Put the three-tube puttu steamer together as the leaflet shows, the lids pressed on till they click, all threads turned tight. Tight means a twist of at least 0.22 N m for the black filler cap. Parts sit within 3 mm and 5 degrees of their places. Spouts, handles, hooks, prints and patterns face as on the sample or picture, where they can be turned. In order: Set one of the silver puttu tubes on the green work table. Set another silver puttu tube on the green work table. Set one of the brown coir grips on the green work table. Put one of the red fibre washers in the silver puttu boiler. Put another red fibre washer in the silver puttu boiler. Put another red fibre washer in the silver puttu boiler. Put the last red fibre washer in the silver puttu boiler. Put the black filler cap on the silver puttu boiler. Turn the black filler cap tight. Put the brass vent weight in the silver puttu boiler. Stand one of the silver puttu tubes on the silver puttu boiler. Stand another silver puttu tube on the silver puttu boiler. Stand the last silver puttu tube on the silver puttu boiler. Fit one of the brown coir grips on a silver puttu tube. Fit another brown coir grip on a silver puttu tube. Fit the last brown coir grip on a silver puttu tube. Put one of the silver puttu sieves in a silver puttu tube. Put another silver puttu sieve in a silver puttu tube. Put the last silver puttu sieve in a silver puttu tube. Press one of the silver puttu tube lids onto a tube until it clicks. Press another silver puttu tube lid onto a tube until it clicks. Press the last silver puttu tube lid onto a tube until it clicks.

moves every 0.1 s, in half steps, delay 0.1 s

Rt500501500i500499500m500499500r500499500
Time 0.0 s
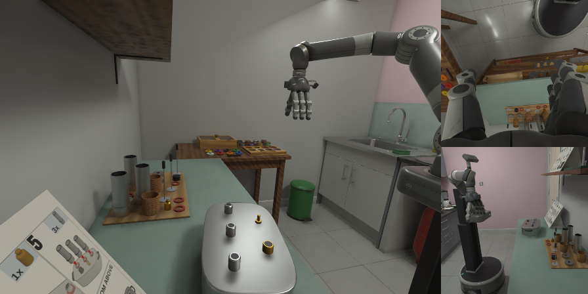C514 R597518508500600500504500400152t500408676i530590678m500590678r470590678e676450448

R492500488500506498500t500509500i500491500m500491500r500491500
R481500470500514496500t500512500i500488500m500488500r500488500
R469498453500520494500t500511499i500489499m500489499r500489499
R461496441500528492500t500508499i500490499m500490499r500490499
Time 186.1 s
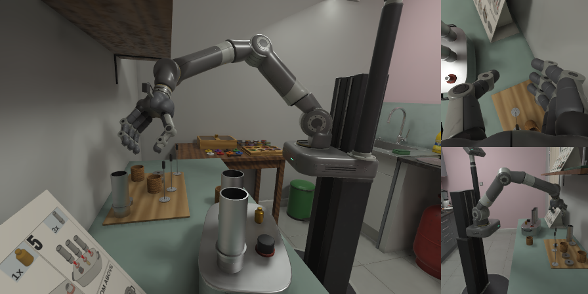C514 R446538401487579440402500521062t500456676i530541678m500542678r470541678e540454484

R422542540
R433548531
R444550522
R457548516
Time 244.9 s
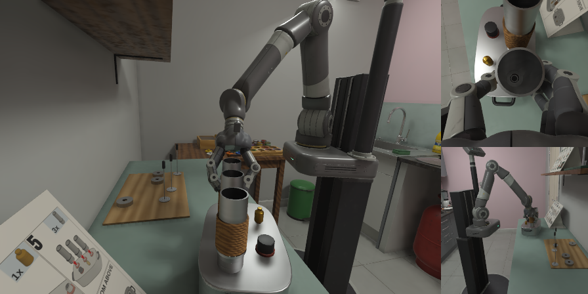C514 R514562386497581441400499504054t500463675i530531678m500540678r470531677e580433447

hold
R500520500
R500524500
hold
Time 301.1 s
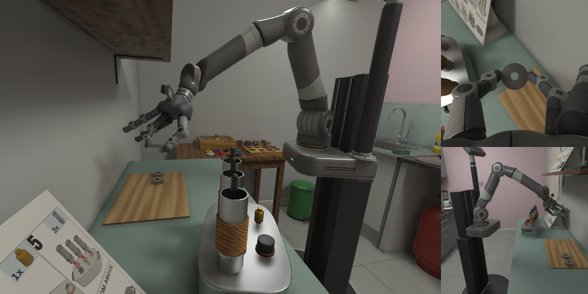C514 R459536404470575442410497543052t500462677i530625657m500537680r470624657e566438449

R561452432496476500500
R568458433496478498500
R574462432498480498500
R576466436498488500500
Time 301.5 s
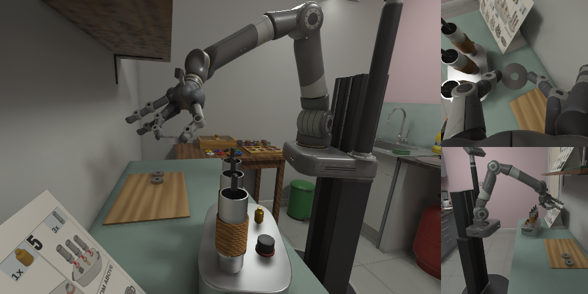C514 R473526389480574435404498527052t500462677i530625657m500537680r470624657e574435451

R580470438
R585476441
R587482441
R587490443
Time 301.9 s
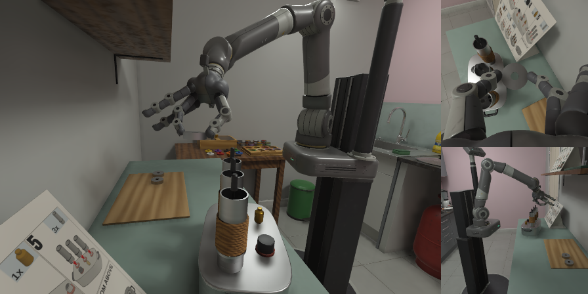C514 R492520375482573434403498524052t500462677i530625657m500537680r470624657e586430455

R585498443500498498500
R577510444
R565522445
R548528453
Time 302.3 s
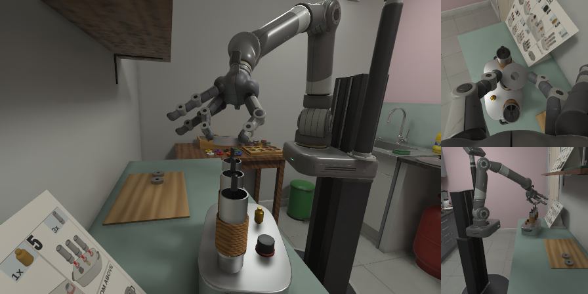C514 R510521362483573434403498523051t500462677i530625657m500537680r470624657e594428459

R532530463
R516518478
R503504494
hold
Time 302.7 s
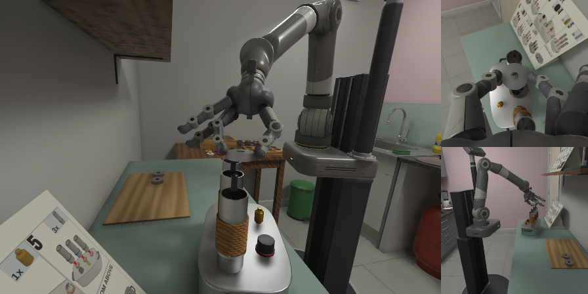C514 R516526355483573434403498523051t500462677i530624657m500537680r470624657e594428457

hold
R496500484498500502500
R493500467496500502500
R491502455494500503500
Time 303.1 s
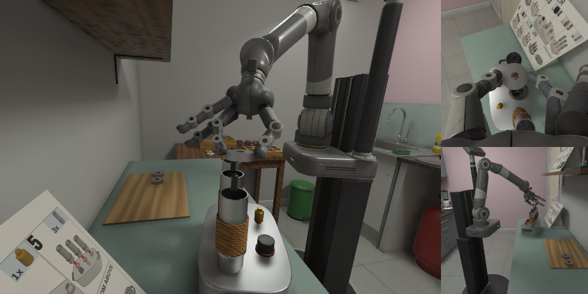C514 R515526353483573433403498523051t500462677i530624657m500537680r470624657e593429456

R491504453492502503500
R489502455490502503500
R492504457492500503500e489508469
R493512467494500503500
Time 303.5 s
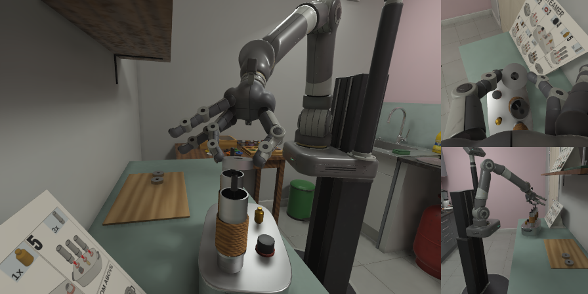C514 R513527342481569430403497524051t500462677i530624657m500537680r470624657e590430450

R496520476
R497528492
R500532504
R503528506
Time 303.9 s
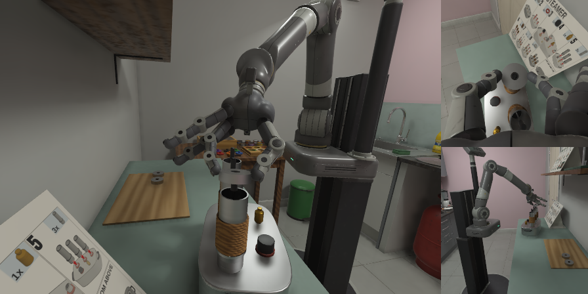C514 R512532338481567429403497524051t500462677i530624657m500537680r470624657e587432444

R500522504
R500516502
R500512502
R500506500
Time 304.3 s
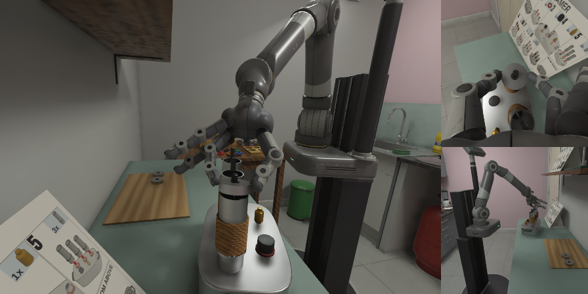C514 R512537339480567428403497524051t500462677i530624657m500537680r470624657e585433443

R500502496
R499502494
R499502494502500500500
R500502496508500499500
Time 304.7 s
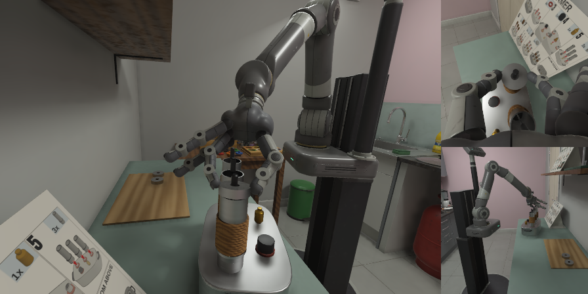C514 R512538338481567429403497524051t500462677i530624657m500537680r470624657e585434442

R500504496514500497500
R500508496522500496500
R500510498524500496500
R500506498516500496500
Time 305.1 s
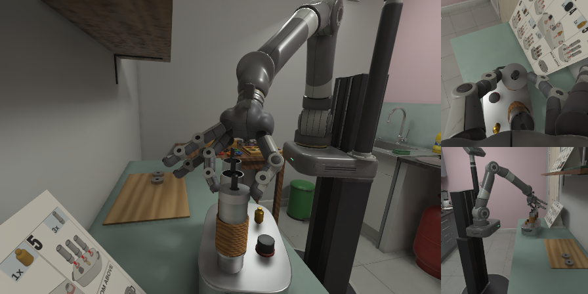C514 R512539337482576438403496523051t500462677i530624657m500537680r470624657e586435439

hold
hold
hold
Rt500503499m500500498
Rt500501500m500500499
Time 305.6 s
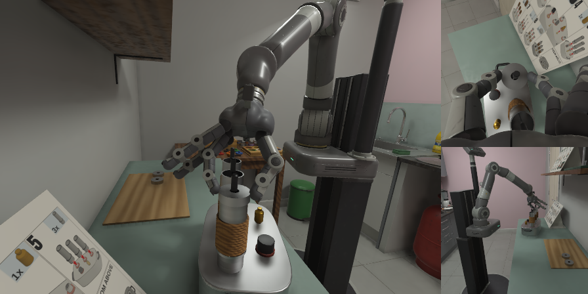C514 R512540337483579441403497523052t500462677i530624657m500537680r470624657e586435436

Rt500499500m500501500
Rt500497500m500501501
Rt500496500m500502501
Rt500495500m500503500
Rt500493500m500507499
Rt500495499m500504498
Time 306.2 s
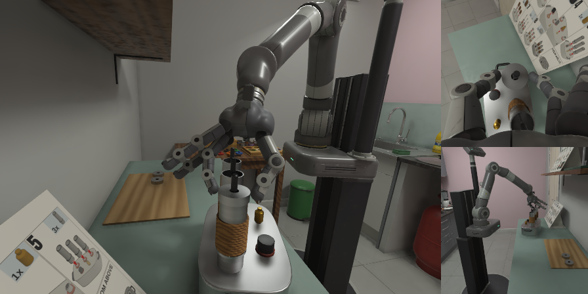C514 R512540337483579441403497523058t500459677i530624657m500540680r470624657e586435436

hold
Rm500499499
hold
R498492500
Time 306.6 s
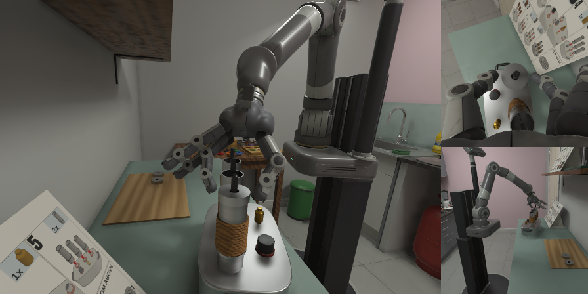C514 R512540337483579441403497523067t500454676i530624657m500544678r470624657e586435436

R496484498502500498500
R498480500
R500482502502500498500
R500488502
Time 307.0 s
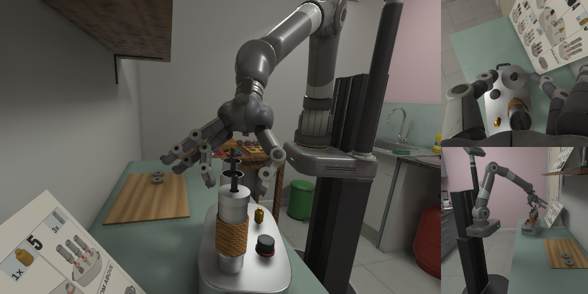C514 R512536337484580442403498523066t500454676i530624657m500544678r470624657e587435436

R500496500
hold
hold
R500498500t500504500m500496500
Rt500512500m500488500
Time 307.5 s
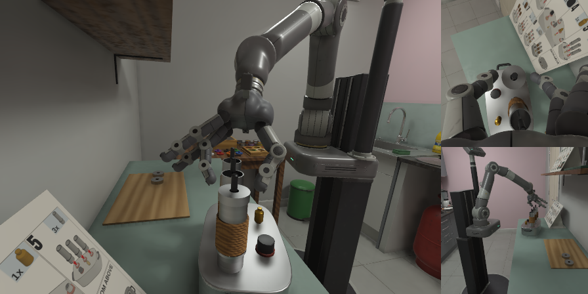C514 R512535337485580442403498523066t500454676i530624657m500544678r470624657e587435436

R500498500m500488499
Rt500512500m500487499
Rt500512500m500487500
Rt500512500m500489500
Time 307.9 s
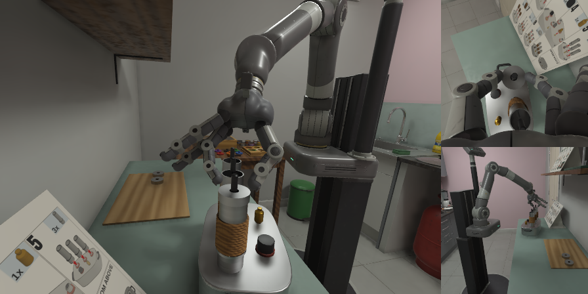C514 R512535337485580442403498523041t500466676i530624657m500530678r470624657e587435436

Rt500504499m500495499
Rt500516495i500495504m500477491r500495504
R500502502t500502500i500500499m500498500r500501500
Rt500514496i500497503m500481493r500497503
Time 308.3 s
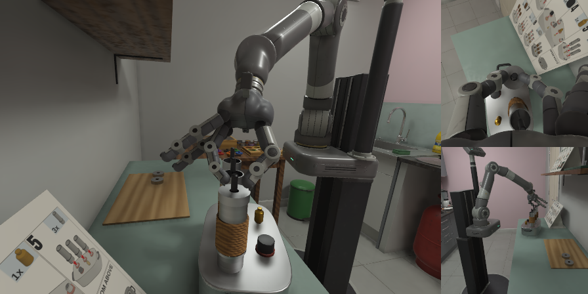C514 R512535337485580442403498523012t500478674i530622659m500513674r470622659e587435436

Rt500516494i500493505m500479490r500493506
R500500500t500515495i500492506m500479491r500492506
Rt500510497i500492506m500487495r500492506
R500500500t500506498i500492505m500493498r500492506
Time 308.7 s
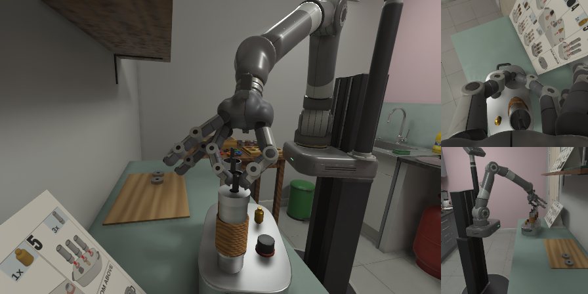C514 R512536337485580442403498523005t500482674i530615664m500511674r470616664e587435436

R500502500t500503499i500492505m500496499r500492505
R500504500t500501500i500492505m500499500r500492505
R500506500t500500501i500492505m500501501r500492505
R500510500t500499501m500502501r500493504
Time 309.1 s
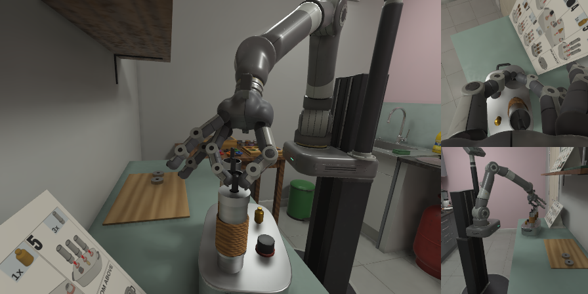C514 R511536337485580442403498523008t500481674i530607670m500512675r470607670e587435436

R500510498i500499501m500501501r500498501
R500514498i500504498r500504497
R500518498t500498501i500508496m500504501r500509495
R500520498i500509495r500510494
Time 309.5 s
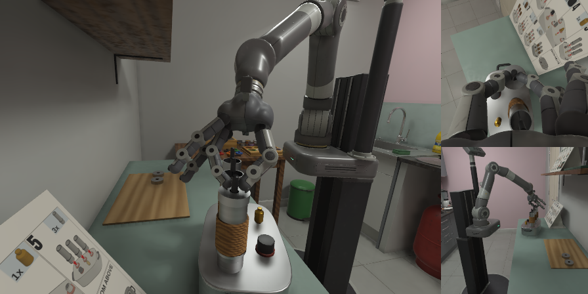C514 R512537337485580441403498523009t500482674i530606671m500514677r470605671e587435436

R498524498t500496502i500508494m500505501r500509494
R498526498t500496502i500507495r500507495
Ri500506495r500506495
Ri500505496r500505496
